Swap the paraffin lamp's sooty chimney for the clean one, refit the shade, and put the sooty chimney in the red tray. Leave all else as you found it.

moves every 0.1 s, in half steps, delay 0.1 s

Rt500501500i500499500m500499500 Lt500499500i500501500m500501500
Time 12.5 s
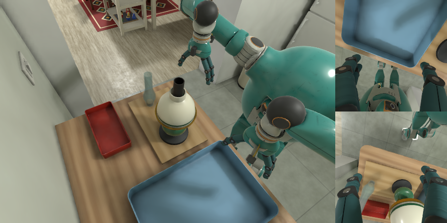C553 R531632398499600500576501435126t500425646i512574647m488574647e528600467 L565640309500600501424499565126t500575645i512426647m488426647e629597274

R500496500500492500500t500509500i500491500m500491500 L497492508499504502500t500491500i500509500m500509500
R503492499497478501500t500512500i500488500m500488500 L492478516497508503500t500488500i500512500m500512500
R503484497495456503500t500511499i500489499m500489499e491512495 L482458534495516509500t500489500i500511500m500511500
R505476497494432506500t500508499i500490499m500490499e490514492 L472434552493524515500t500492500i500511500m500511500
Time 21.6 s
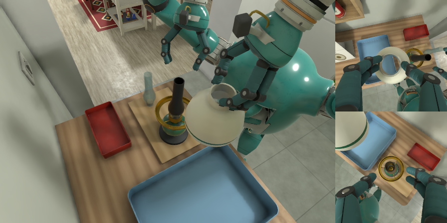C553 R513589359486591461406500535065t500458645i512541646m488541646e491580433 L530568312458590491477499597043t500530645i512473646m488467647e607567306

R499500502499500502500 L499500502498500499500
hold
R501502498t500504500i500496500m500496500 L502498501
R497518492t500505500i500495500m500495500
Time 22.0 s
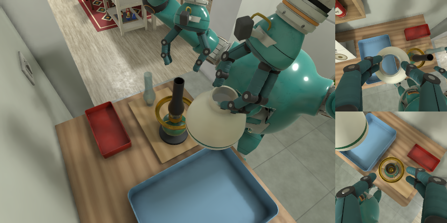C553 R513589358485591461406500535065t500458645i512541646m488541646e491580433 L530568311459591490477500597043t500530645i512473646m488467647e607567305

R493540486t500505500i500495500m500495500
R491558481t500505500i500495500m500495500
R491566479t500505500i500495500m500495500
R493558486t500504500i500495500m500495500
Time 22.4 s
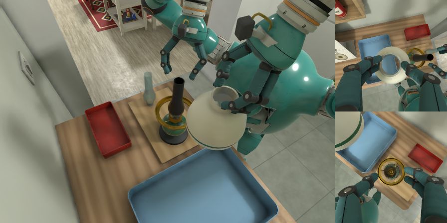C553 R512597355485591461406500535055t500464646i512536646m488536646e490582434 L530568311459591490477500597043t500530645i512473646m488467647e607567305

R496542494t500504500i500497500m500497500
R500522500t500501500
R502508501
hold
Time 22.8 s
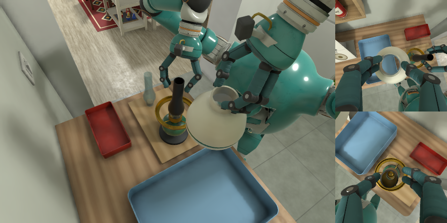C553 R511607353485591461406500535046t500468646i512532646m488532646e488585436 L530568311459591490477500597043t500530645i512473646m488467647e607567305

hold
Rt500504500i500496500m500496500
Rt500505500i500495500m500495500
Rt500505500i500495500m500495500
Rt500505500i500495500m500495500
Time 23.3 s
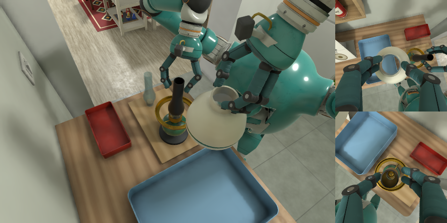C553 R511607353485591461406500535041t500471646i512529646m488529646e488585436 L530568311459591490477500597043t500530645i512473646m488467647e607567305

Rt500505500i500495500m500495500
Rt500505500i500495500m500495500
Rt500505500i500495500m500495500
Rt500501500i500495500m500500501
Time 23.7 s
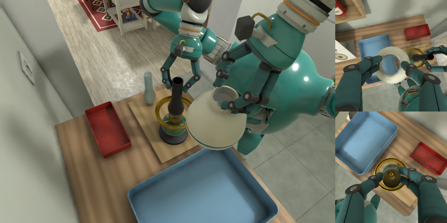C553 R511607353485591461406500535030t500476646i512523646m488524647e488585436 L530568311459591490477500597043t500530645i512473646m488467647e607567305

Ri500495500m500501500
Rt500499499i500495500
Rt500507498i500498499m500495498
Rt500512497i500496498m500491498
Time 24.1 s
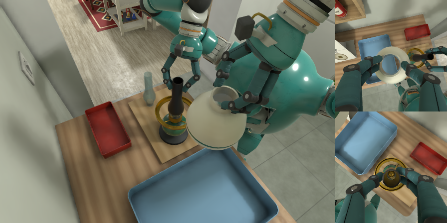C553 R511607353485591461406500535028t500476646i512519647m488524647e488585436 L530568311459591490477500597043t500530645i512473646m488467647e607567305

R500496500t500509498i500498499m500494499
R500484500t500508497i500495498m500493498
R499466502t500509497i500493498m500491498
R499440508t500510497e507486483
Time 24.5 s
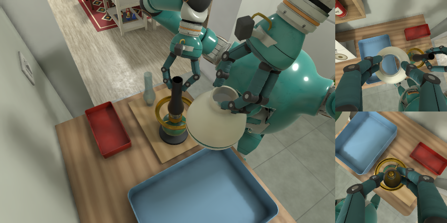C553 R511606353485591461406500535025t500479645i512520647m488523647e488585435 L530568311459591490477500597043t500530645i512473646m488467647e607567305

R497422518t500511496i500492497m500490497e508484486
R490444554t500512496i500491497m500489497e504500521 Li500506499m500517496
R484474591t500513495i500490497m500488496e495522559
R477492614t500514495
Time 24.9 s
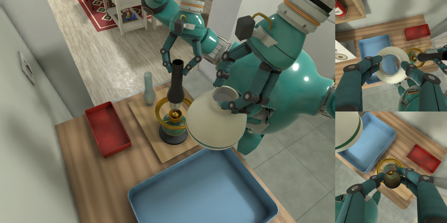C553 R510592359485591461406500535025t500479645i512519646m488523647e490582436 L530568311459591490477500597043t500530645i512473646m488467647e607567305

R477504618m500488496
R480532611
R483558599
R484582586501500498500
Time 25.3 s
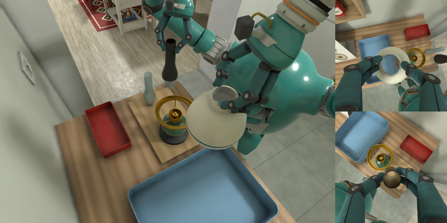C553 R505594384485590460406500535024t500479645i512519646m488522647e488593454 L530568311459591490477500597043t500530645i512473646m488467647e607567305

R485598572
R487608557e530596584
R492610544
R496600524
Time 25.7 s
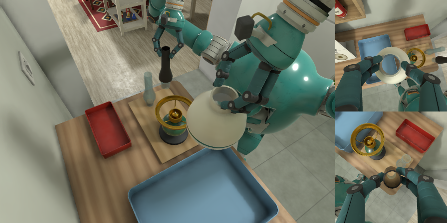C553 R501616400485590460407500535024t500479645i512519646m488522647e492615474 L530568311459591490477500597043t500530645i512473646m488467647e607567305

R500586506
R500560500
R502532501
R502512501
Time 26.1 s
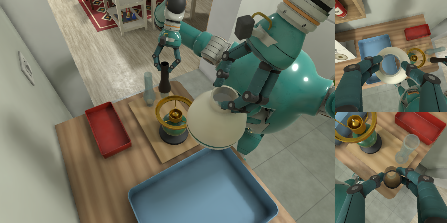C553 R501635403485591460407500536024t500479645i512519646m488522647e499629483 L530568311459591490477500597043t500530645i512473646m488467647e607567305

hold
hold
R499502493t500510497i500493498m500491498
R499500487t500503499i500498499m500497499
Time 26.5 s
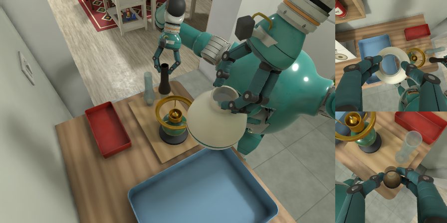C553 R501636403485591461407500536024t500479645i512519646m488522647e499630483 L530568311459591490477500597043t500530645i512473646m488467647e607567305

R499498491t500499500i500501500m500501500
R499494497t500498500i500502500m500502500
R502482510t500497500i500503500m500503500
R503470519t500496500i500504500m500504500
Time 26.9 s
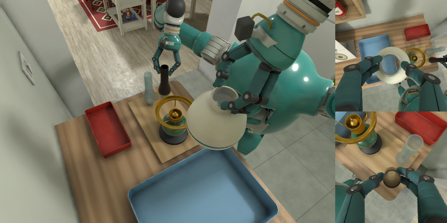C553 R501636402485591461407500536028t500477646i512520646m488524647e498628482 L530568311459591490477500597043t500530645i512473646m488467647e607567305

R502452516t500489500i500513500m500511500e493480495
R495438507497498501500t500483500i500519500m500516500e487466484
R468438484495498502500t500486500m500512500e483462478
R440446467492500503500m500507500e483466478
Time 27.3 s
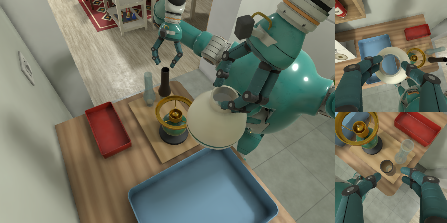C553 R501625405485590460406500535049t500466646i512532647m488534647e496624480 L530568311459591490477500597043t500530645i512473646m488467647e607567305

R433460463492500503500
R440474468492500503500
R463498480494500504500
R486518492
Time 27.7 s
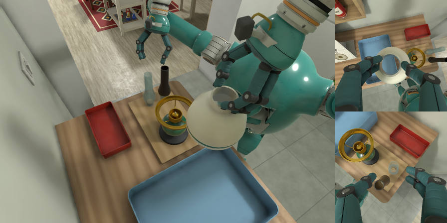C553 R488616397484588455406501535065t500458646i512541646m488540647e493618476 L530568311459591490477500597043t500530645i512473646m488467647e607567305

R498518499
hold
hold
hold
